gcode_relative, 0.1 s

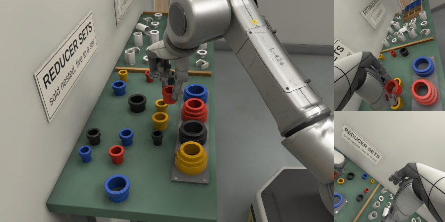R 557 -45 315, 0 0 -100, 100 0 0, 104, tips 9 -10 133, 25 112 135, 7 113 135, -11 113 131. L 636 170 94, 1 0 -100, -50 87 0, 19, tips 15 -27 134, 16 -75 135, 7 -49 68, -11 -47 60. Camera 631 741 469, 2 -79 -61, -100 -2 0

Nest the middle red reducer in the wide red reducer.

T2 G91 G1 X-16.2 Y-2.5 Z-1.7 A0.0 B0.0 C0.0 S3.6
T2 M100 (thumb) 0.0 -1.0 0.0
